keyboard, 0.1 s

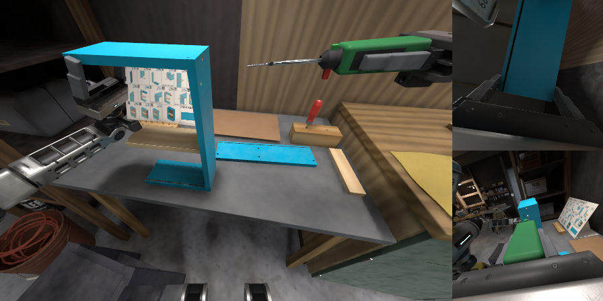R 223 63 282, -99 9 13, 13 2 99, 42. L -258 77 350, 41 -91 -6, 14 -1 99, 105. Base. Head 0 44. Camera 462, 0 70 72, 100 0 0

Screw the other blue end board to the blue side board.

R> a15 f3 w3 j1 x10 L> x10
